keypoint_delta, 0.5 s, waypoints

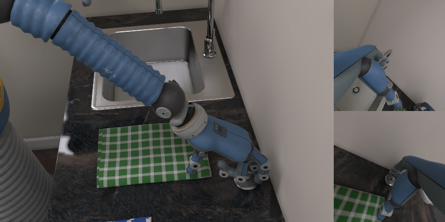R 123 844 644, 1 100 -1, 99 -1 -12, 154, tips 26 -18 196, 41 163 200, 11 168 199, -19 64 107. L -208 521 1115, 68 39 -62, -67 -3 -74, 154, tips 26 17 196, 37 -167 199, 7 -168 200, -22 -169 194. Camera 1789, -3 69 73, 100 5 0

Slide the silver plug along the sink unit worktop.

R499503499502500501502498501t500500500i500504498m500500500r500500500 L500500500500500500500500500
